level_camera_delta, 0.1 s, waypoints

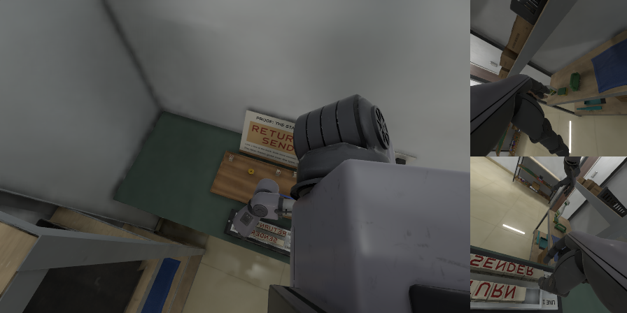R 46 869 79, -1 100 -3, -63 -2 -78, 15, tips 15 25 124, 22 68 125, 5 44 73, -11 40 65, -27 38 59. L -150 818 -324, -3 94 -34, 96 12 25, 96, tips 15 12 123, 26 -105 124, 5 -106 125, -16 -106 122, -40 -102 103. Base. Head -83 66. Camera 1751, 0 91 41, 100 0 0

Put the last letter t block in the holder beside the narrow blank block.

R500484500500500500501t500499500i500501500m500500501r500500500l500500500 L500501500t500500500r500500500 B500500500 E502500
